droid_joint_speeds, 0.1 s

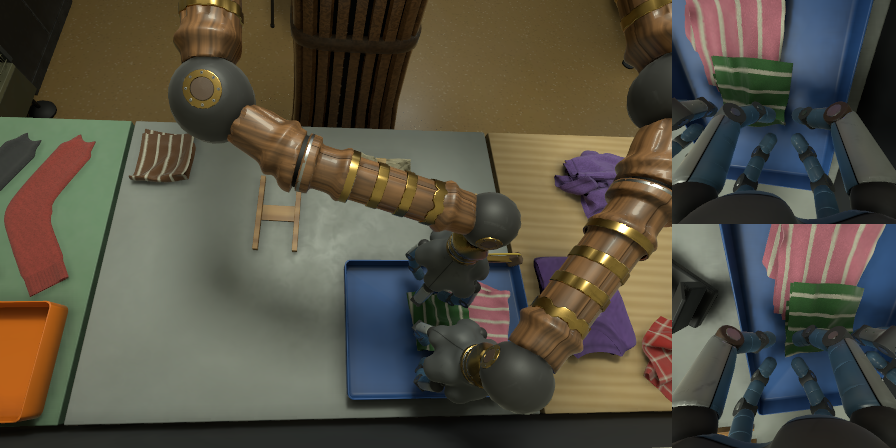R joints 7 66 -93 81 60 -81 122, 661 143 63, 11 1 -99, 70 -71 7, 40, tips 0 -30 179, 30 0 179, 0 30 179, -30 0 179. L joints 20 75 -101 56 88 -79 -98, 796 140 62, -14 0 -99, 71 70 -10, 39, tips 0 30 179, 30 0 179, 0 -29 178, -30 0 178. Torso joints 423. Base. Camera 824 -112 800, -37 7 -93, 1 100 7

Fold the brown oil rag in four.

[0.04, 0.05, 0.07, 0.15, 0.03, -0.13, 0.05, 0.79, 0.000, 0.000, 0.000, 0.000, 0.000, 0.000, 0.000, 0.000, 0.000, 0.000, 0.000, 0.000, 0.05, 0.08, 0.06, 0.15, 0.01, -0.10, 0.08, 0.80, 0.000, 0.000, 0.000, 0.000, 0.000, 0.000, 0.000, 0.000, 0.000, 0.000, 0.000, 0.000, 0.000, 0.000, 0.000, 0.00]
